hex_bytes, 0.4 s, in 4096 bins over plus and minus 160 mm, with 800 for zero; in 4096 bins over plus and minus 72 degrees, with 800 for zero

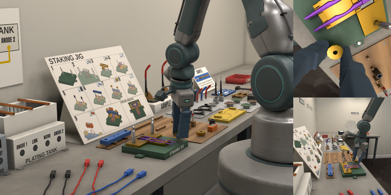R 95 412 1445, -3 98 18, -25 -18 95, 27. Base. Camera 454, 0 21 98, 100 1 0

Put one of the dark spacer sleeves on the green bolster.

8037EA8638037FD80096F800800800
